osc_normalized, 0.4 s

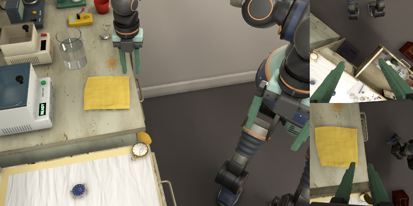R 287 -513 122, 1 1 -100, -53 85 1, 28. L 404 -74 268, 0 0 -100, 0 100 0, 80. Camera 807 -77 751, -54 -36 -76, -55 83 -1

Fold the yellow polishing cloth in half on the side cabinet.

[0.003, -0.106, -0.050, 0.005, 0.006, 0.100, 0.31, 0.000, 0.000, 0.000, 0.000, 0.000, 0.000, -1.00]
